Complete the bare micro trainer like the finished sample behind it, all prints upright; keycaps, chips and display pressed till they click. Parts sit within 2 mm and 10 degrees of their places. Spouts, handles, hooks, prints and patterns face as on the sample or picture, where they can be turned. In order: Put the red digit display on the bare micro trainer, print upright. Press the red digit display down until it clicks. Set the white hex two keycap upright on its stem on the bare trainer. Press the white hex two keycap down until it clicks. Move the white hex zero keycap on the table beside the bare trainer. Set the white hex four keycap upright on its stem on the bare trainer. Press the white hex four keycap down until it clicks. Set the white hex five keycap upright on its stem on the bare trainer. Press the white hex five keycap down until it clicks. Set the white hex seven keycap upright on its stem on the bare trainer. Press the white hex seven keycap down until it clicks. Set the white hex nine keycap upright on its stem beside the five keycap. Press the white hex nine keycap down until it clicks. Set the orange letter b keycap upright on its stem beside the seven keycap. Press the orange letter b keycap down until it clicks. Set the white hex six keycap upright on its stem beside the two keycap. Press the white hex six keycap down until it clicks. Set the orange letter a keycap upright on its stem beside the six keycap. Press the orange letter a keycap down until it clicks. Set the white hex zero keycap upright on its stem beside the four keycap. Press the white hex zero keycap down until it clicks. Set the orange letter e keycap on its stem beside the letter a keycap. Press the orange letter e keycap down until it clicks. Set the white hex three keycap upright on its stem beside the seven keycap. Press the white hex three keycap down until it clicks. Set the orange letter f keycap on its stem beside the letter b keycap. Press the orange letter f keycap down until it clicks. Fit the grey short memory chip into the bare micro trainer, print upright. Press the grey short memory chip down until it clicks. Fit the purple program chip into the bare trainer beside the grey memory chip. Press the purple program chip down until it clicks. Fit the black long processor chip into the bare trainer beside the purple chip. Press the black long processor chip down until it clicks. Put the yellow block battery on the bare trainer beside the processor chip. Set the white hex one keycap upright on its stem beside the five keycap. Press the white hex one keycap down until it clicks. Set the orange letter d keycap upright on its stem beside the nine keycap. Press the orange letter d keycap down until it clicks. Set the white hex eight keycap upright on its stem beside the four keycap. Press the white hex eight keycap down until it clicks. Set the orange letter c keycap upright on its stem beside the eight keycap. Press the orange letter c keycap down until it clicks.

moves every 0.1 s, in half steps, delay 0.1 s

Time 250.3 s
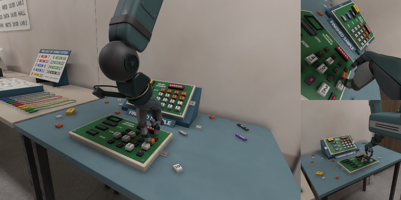C517 R502557345515599492552500586018t515524623i515572626m506543574e502421342

R494486495503512508500
R492486489509526518500t499505500
R488490483513546528500t500511500
R484496479516558536500
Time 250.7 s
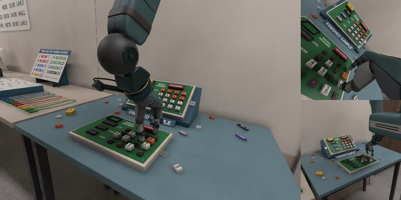C517 R501555343508599493559501581032t515510625i515572626m506543574e502418341

R484500481515554534500
R489502486510542525500
R495506493505524513500
R497510496t500501500
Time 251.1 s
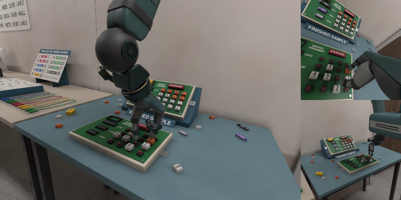C517 R496554340484599505584511554022t516521625i515572626m506543574e503416339

R499516497
R501522498
R500524500i500501500
R496528498
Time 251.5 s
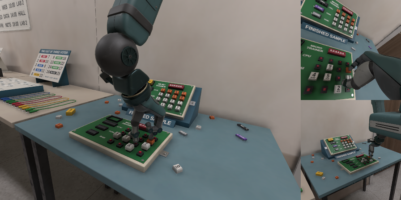C517 R497556340484599506584510553020t516521625i516569625m506543574e504419339

R495526497i499505501
hold
Ri499508502
Ri498509503
Ri498510503
